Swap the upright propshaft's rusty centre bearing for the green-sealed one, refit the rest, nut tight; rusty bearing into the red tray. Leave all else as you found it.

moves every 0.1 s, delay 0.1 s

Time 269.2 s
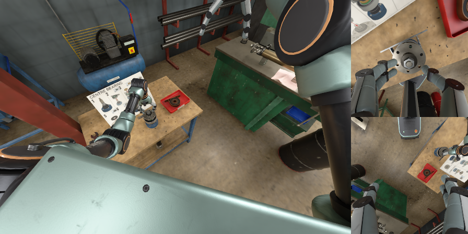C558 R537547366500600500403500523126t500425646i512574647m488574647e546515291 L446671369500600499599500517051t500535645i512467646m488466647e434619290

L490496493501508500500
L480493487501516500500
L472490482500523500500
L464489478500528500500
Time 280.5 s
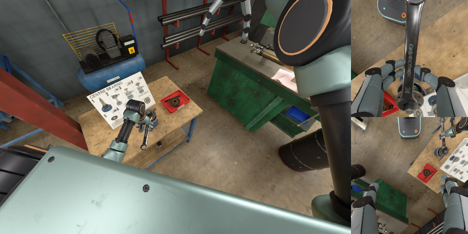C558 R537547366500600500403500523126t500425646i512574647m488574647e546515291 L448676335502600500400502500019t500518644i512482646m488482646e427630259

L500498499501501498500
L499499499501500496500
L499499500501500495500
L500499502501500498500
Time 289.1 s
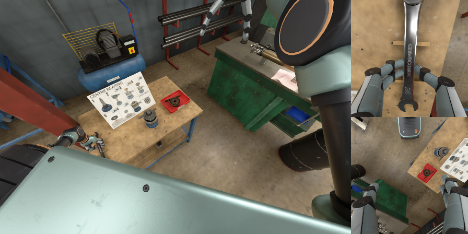C558 R537547366500600500403500523126t500425646i512574647m488574647e547515291 L356711316504600502420504440019t500517644i512482646m488482646e381604256

L501499499t500481491i500519492m500520492
Lt500493498i500507498m500507498
Lt500501500i500499500m500499500
Lt500502500i500498500m500498500
Lt500502500i500496500m500497500
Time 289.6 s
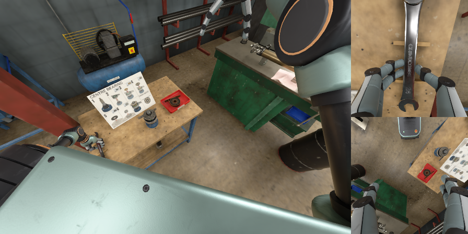C558 R537547366500600500403500523126t500425646i512574647m488574647e547515292 L356711316503600502420504440021t500519645i512481646m488481646e381604256

Lt500503500i500496500m500496500
L501497499t500513500i500488500m500488500
L501494499t500521500i500481500m500481500
L501489498t500526500i500475500m500475500
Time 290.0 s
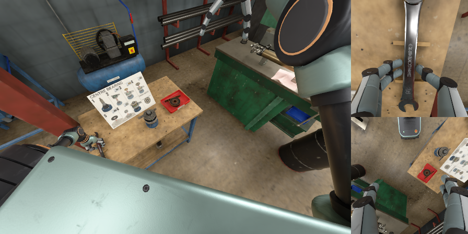C558 R537547366500600500403500523126t500425646i512574647m488574647e547515292 L356711316503600502420504440032t500524645i512476646m488476646e381604256

L501485498t500520500i500480500m500480500
L502482497501500502500
L504481495502500503500
L509480492504500506500i500498500
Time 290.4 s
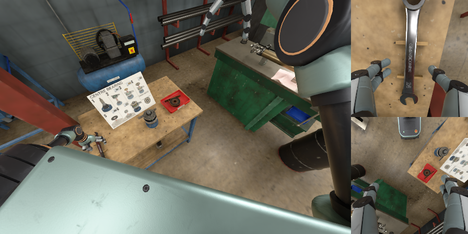C558 R537547366500600500403500523126t500425646i512574647m488574647e547515292 L356705315502600503420503440081t500550645i512452646m488451647e377600253

L515481488507500509500
L521482484509500511500
L523483482509500512500
L523482483510499512500
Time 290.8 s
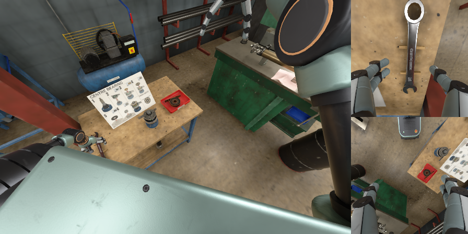C558 R537547366500600500403500523126t500425646i512574647m488574647e547515292 L362698311489599512419498441084t500551645i512450646m488450647e368585246

L521480484510499513500
L518477485511499513500
L515473486511499514500
L514471486511500515500
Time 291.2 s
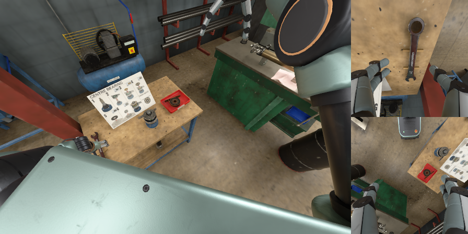C558 R537547367500600500403500523126t500425646i512574647m488574647e547515292 L370690305470592525421491440085t500551645i512450646m488450647e364574245

L512473488511500514500
L510477490510499511500
L506484492506499508500
L503490495503500505500
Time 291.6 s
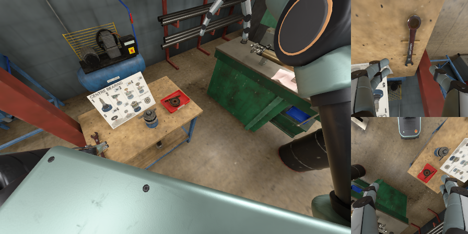C558 R537547366500600500403500523126t500425646i512574647m488574647e547515292 L375678301454580538423485438085t500551645i512450646m488450647e364574239

hold
hold
hold
hold
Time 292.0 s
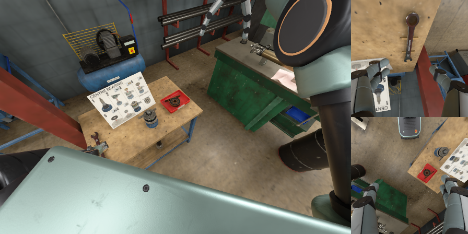C558 R537547367500600500403500523126t500425646i512574647m488574647e547516292 L376676300450577540424484437085t500551645i512450646m488450647e365575236

hold
hold
hold
hold
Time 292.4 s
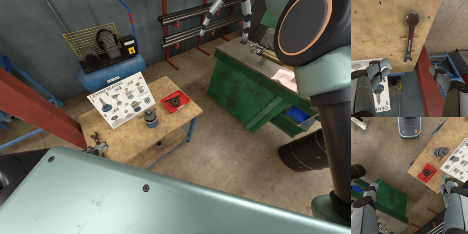C558 R537547367500600500403500523126t500425646i512574647m488574647e547515292 L376676300450577540424484437085t500551645i512450646m488450647e365576236

hold
hold
hold
hold
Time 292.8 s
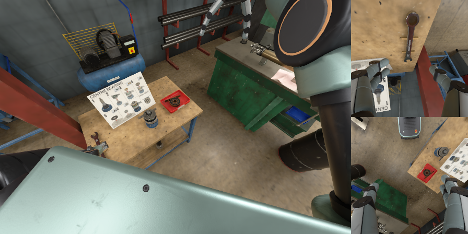C558 R537547367500600500403500523126t500425646i512574647m488574647e547515292 L376676300450577540424484437085t500551645i512450646m488450647e365576236

hold
hold
hold
hold
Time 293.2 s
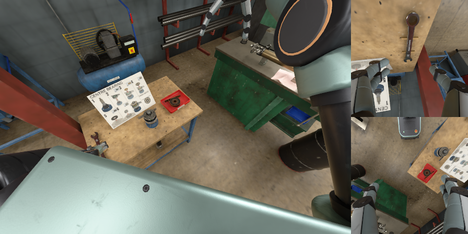C558 R537547367500600500403500523126t500425646i512574647m488574647e547515292 L376676300450577540424484437085t500551645i512450646m488450647e365576236

done
